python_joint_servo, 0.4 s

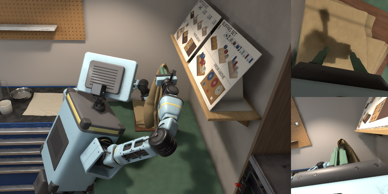R joints 167 40 -109 102 -129 -15 78, 507 -5 566, 29 94 17, 95 -30 0, 5. L joints 110 50 -80 90 76 -78 24, 618 305 65, 28 -6 -96, -27 -96 -1, 70. Torso joints 376. Base. Camera -190 -1099 1241, 40 73 -56, 89 -45 4
right.servo_j([2.906, 0.697, -1.902, 1.772, -2.253, -0.267, 1.366])
right.gripper.move(0.005)
left.servo_j([1.912, 0.879, -1.390, 1.574, 1.333, -1.360, 0.418])
left.gripper.move(0.070)
torso.move(0.376)
base.move(0.000, 0.000, 0.000)

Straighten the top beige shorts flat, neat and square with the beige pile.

right.servo_j([2.903, 0.697, -1.898, 1.770, -2.252, -0.268, 1.363])
right.gripper.move(0.000)
left.servo_j([1.909, 0.874, -1.422, 1.565, 1.329, -1.324, 0.422])
